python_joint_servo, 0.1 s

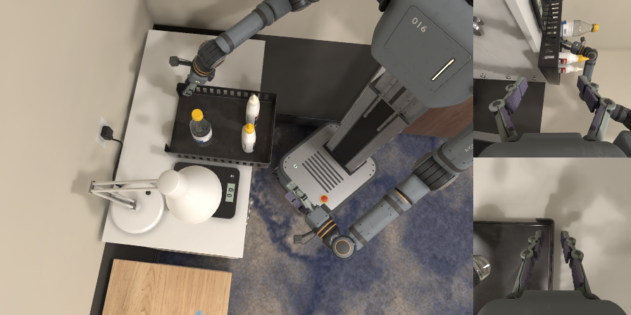R joints -3 39 94 20 -73 -130, 481 -477 1000, 30 -30 -91, -71 -71 0, 34. L joints 10 3 61 86 -88 -19, 452 18 1012, 2 -99 -14, 0 -14 99, 92. Torso joints 941. Camera 721 95 2077, -19 -23 -95, -78 62 0
right.servo_j([-0.055, 0.682, 1.643, 0.350, -1.280, -2.262])
right.gripper.move(0.034)
left.servo_j([0.169, 0.058, 1.073, 1.499, -1.535, -0.330])
left.gripper.move(0.092)
torso.move(0.941)

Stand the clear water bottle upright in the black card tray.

right.servo_j([-0.055, 0.680, 1.642, 0.349, -1.280, -2.263])
right.gripper.move(0.000)
left.servo_j([0.170, 0.058, 1.072, 1.499, -1.535, -0.330])
